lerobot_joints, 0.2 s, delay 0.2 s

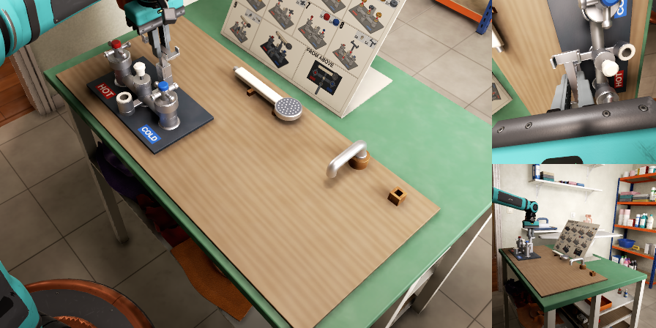R joints -28 -1 102 0 79 -66, 577 272 135, 0 0 -100, -100 -7 0, 12. Camera 198 -506 790, 39 49 -78, 79 -61 1
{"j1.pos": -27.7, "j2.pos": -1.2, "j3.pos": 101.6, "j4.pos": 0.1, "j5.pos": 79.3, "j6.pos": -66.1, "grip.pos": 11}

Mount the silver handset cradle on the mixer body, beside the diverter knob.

{"j1.pos": -27.7, "j2.pos": -1.1, "j3.pos": 101.7, "j4.pos": 0.1, "j5.pos": 79.2, "j6.pos": -66.1, "grip.pos": 21}
